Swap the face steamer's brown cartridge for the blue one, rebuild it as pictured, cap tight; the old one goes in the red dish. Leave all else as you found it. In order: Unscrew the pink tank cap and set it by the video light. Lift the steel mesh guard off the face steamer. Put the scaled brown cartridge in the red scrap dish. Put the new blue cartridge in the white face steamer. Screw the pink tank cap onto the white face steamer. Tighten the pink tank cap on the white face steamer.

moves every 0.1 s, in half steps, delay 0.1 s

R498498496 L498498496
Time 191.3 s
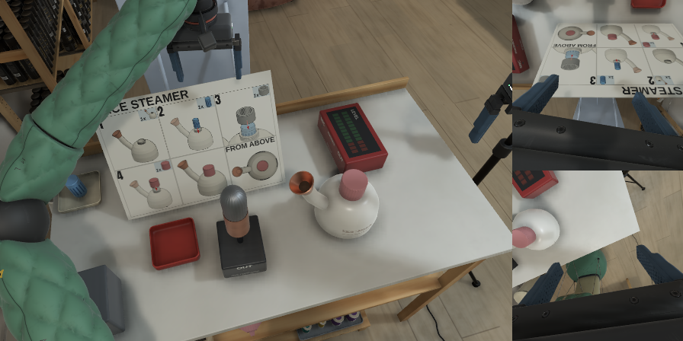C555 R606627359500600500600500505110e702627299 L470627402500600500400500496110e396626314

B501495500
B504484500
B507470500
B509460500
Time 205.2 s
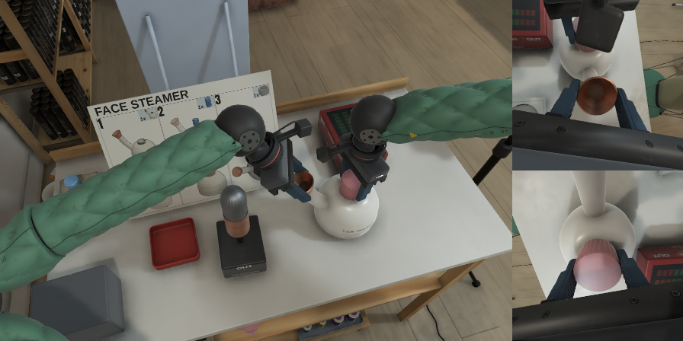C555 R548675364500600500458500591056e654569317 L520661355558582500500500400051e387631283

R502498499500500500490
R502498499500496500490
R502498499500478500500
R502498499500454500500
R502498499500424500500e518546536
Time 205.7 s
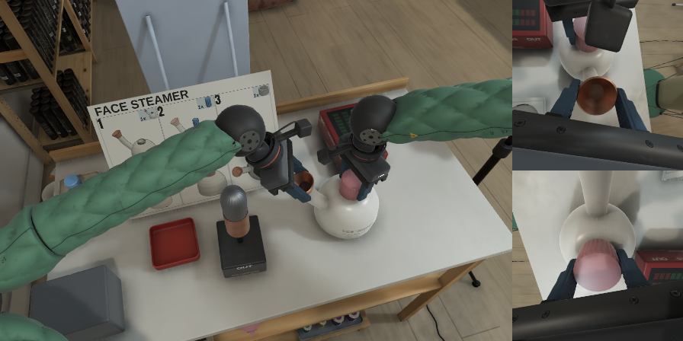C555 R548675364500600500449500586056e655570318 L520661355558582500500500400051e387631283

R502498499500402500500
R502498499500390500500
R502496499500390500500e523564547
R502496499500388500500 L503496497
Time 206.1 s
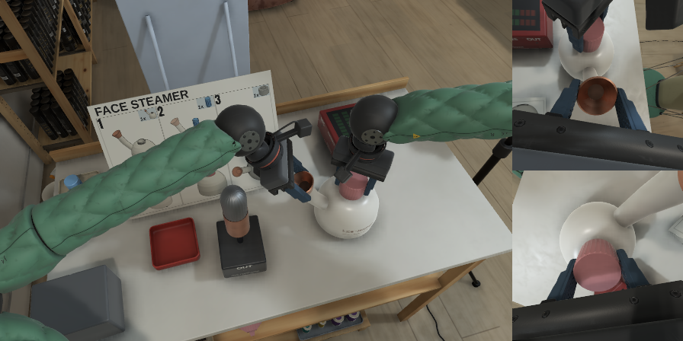C555 R548675364500600500405500533056e661579324 L520661355558582500500500400051e387632283

R502496499500390500500e517560538
R502496499500390500500
R502496499500390500500e512558536
R502496499500390500500
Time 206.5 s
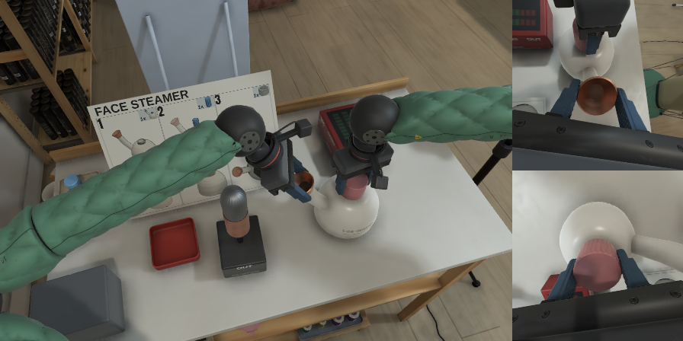C555 R548675364500600500411500454056e667591331 L520661355558582500500500400051e387632283

R502496499500390500500e508556532
R502496499500388500500
R502496499500392500500e503552527
R502496499500390500500
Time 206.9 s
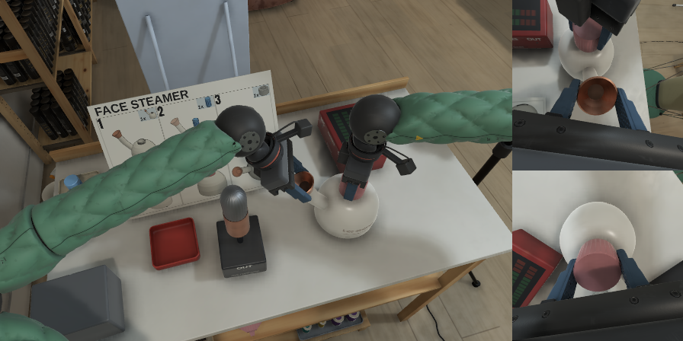C555 R548675364500600500471500404056e670601336 L520661355558582500501500400051e387631283

R502496499500390500500e502548523
R502496499500392500500
R502496499500390500500e499546522
R502494499500388500500
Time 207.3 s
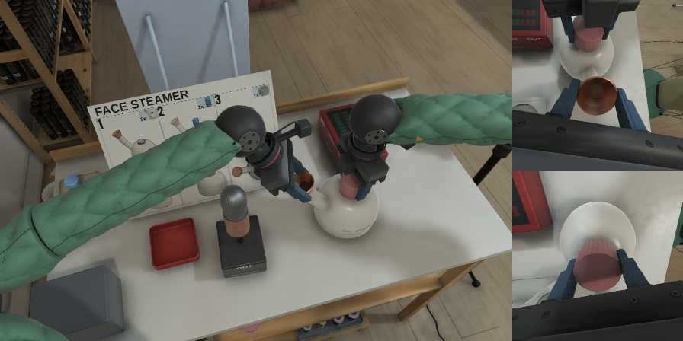C555 R548675364500600500548500412056e671610340 L520661355558582500501500400051e387631283

R502494499500390500500
R502494499500392500500e497546519
R502494499500390500500
R502494499500392500500e496538515
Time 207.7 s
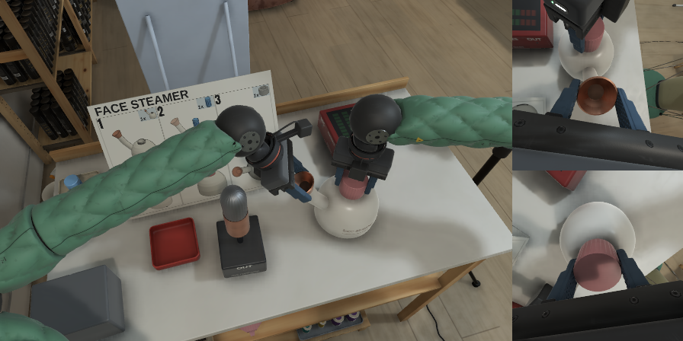C555 R548675364500600500597500474056e672618343 L520661355558582500501500400051e387631283

R502494499500390500500
R502494499500390500500e496538515
R502494499500392500500
R501494497500392500500e493536514
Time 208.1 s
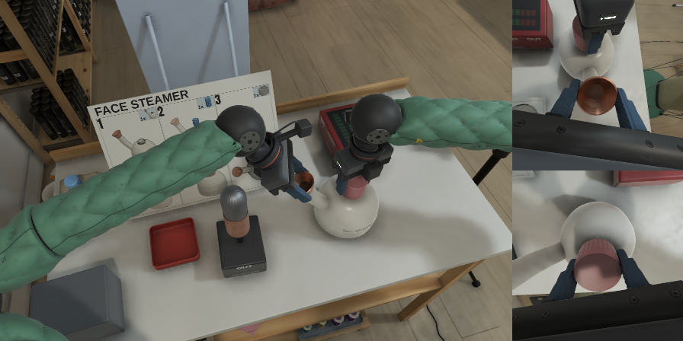C555 R548675364500600500586500552056e672626345 L520661355558582500501500400051e387631283

R501494497500394500500
R501494497500412500500
R502494499500438500500e494520507
R504496498500466500500
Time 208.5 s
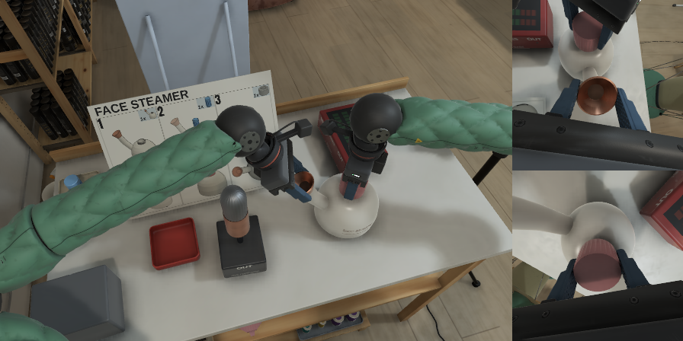C555 R548674364500600500533500594056e672632348 L520661355558582500501500400051e387631283

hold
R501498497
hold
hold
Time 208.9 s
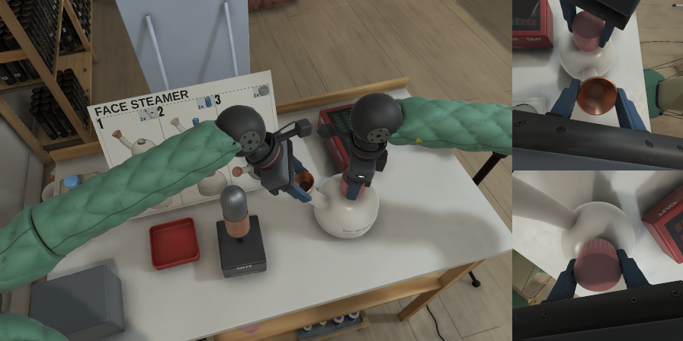C555 R548674364500600500524500597056e672632348 L520661355558582500501500400051e387631283

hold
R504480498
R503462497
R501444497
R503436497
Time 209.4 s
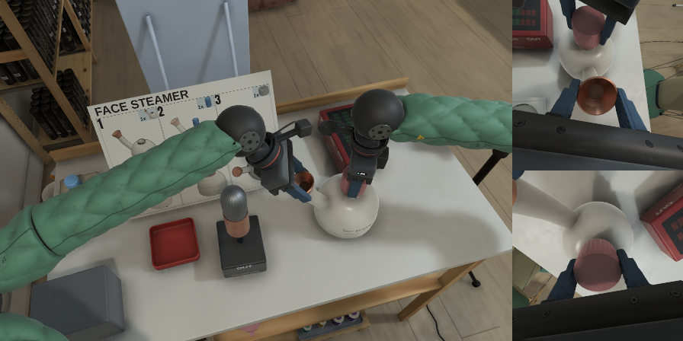C555 R548671364500600500524500597056e672631347 L520661355558582500501500400051e387631283

R518432492500508500500e506470489
R536442484500516500500
R565462473500522500500
R586490466500524500500
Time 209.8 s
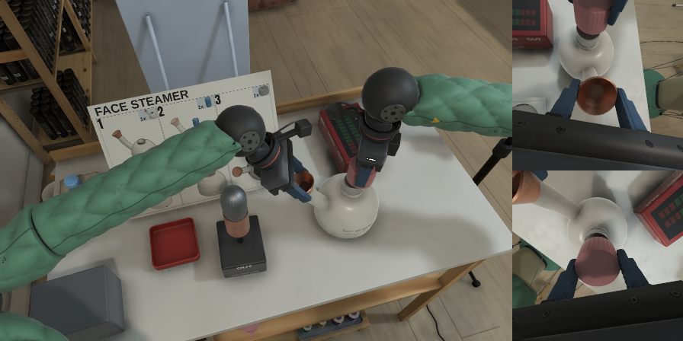C555 R551658363500600500530500596056e674624344 L520661355558582500501500400051e387631283

R593522469500526500500e585520464
R590544470500528500500e584528462
R581560475500526500500e575540466
R576572479500526500500e570546466
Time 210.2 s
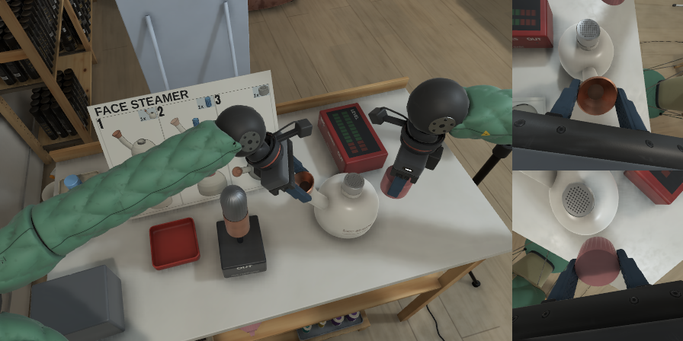C555 R569661357500600500547500588055e692626336 L520661355558582500501500400051e387631283

R570578484498526501500e564546467
R568582485500528500500
R563586485500528500500
R555588486500526500500
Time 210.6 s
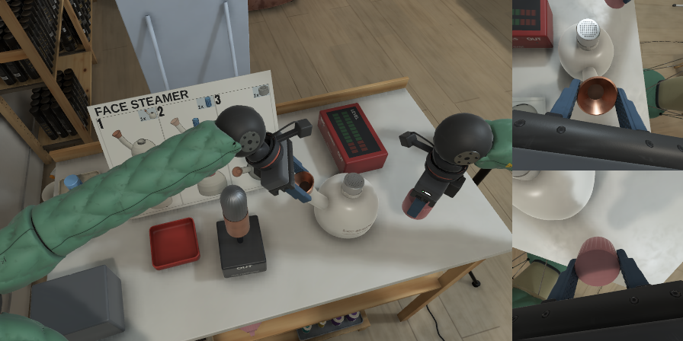C555 R584678353500600500563500577055e707635328 L520661355558582500501500400051e386632283

R539584489500520500500
R527578492500514500500e519540489
R513560494500508500500
R505538498
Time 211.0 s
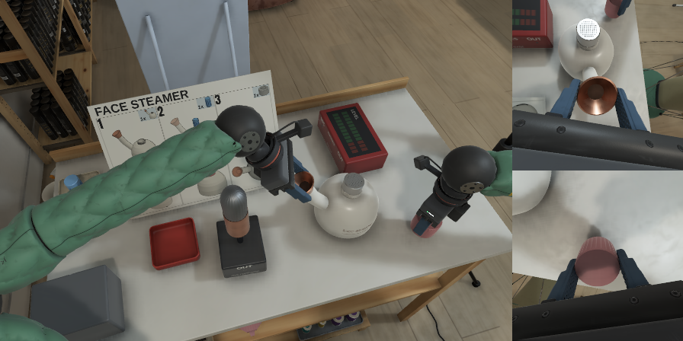C555 R593699351500600500575500566055e716646322 L520661355558582500501500400051e386631283

R501524497
R501518497
hold
hold
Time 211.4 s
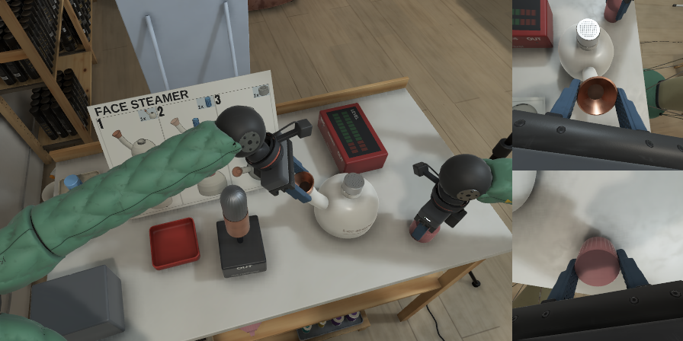C555 R593701351500600500575500566055e716647322 L520661355558582500501500400051e387631283

R501520497500500500519
hold
hold
hold
R504514500
